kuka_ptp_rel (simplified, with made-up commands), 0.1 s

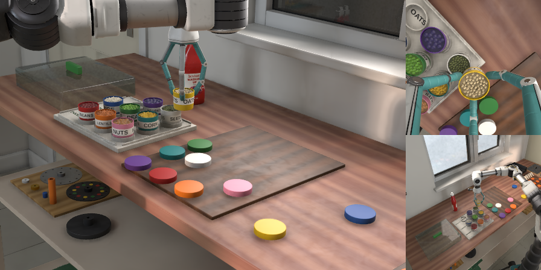R joints -43 92 41 89 -89 88 -48, 417 -563 1050, -1 -1 -100, -67 -74 1, 53, tips 0 -31 199, 29 17 200, -29 17 199. Torso joints 459. Base. Camera -1261 -307 1603, 91 -17 -37, -18 -98 2

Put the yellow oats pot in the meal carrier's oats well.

PTP_REL {A1 -2.21, A2 4.31, A3 -0.64, A4 -1.76, A5 3.17, A6 -2.69, A7 0.90}
GRIP(38.5)
